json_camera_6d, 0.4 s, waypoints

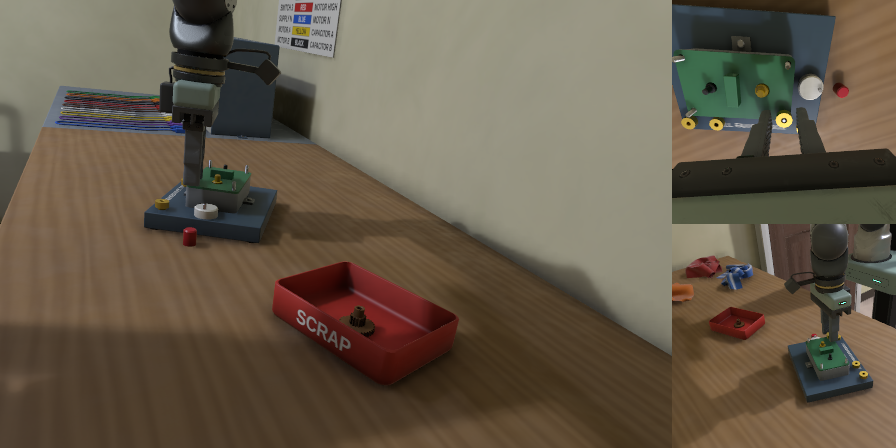R -191 -68 698, -15 94 32, 14 34 -93, 27. Camera 256, 14 -94 -32
{"arm": {"position": [-0.191, -0.068, 0.698], "rotation": [0.980, 0.092, 0.179, 0.139, 0.336, -0.932], "gripper": 0.027}}

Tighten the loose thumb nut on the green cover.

{"arm": {"position": [-0.191, -0.069, 0.698], "rotation": [0.974, 0.078, 0.213, 0.175, 0.338, -0.925], "gripper": 0.027}}
